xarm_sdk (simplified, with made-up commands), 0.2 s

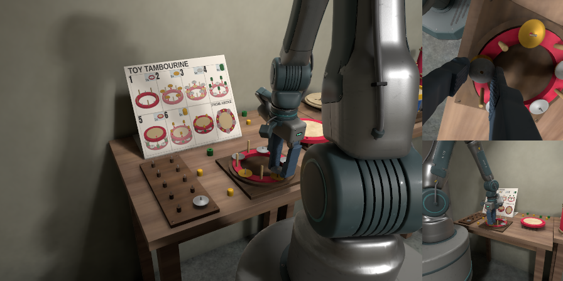R 377 -67 49, 5 2 -100, 97 25 5, 34. Camera -230 273 491, 85 -23 -48, -27 -96 -1
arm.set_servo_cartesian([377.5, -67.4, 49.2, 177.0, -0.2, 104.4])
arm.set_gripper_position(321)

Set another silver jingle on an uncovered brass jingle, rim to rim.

arm.set_servo_cartesian([378.1, -67.7, 45.2, 177.0, -0.2, 104.4])
arm.set_gripper_position(286)
